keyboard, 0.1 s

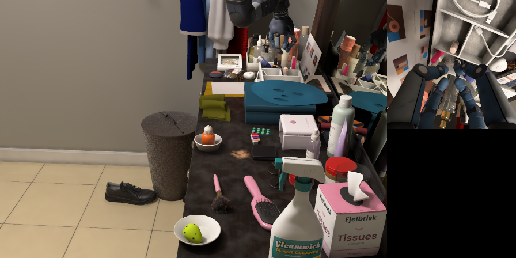R 374 581 1901, 18 96 23, -86 3 51, 22, tips 0 -19 147, 19 0 147, 0 19 146, -18 0 146. Base. Camera 720, 0 45 89, 100 0 0

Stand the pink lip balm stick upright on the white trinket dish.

B 6 3 0.0
